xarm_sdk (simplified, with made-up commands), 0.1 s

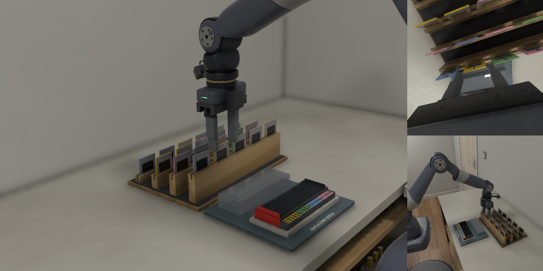R 601 40 121, -1 0 -100, 19 -98 0, 57. Base. Camera -107 641 458, 75 -58 -33, -62 -78 -3
arm.set_servo_cartesian([601.3, 40.2, 121.0, 179.9, 0.4, 11.0])
arm.set_gripper_position(439)
base.move(0.0, 0.0, 0.0)

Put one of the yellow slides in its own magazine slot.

arm.set_servo_cartesian([601.7, 40.0, 111.2, 179.9, 0.3, 11.0])
base.move(-0.1, 0.0, 0.0)
